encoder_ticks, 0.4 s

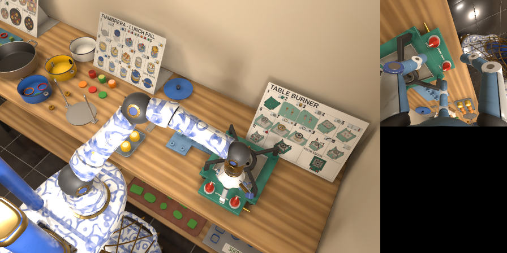R joints 22 46 -59 83 41 74 149, 342 -436 1048, 1 1 -100, -59 81 0, 75, tips 0 -45 146, 39 23 146, -39 23 147. Torso joints 585. Base. Camera -126 -556 2079, 50 30 -81, 53 -85 1
2293,2575,1372,2994,2514,2890,3745,75,0,-45,146,39,23,146,-39,23,147,585,0,0,2048

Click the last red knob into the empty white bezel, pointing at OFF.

done
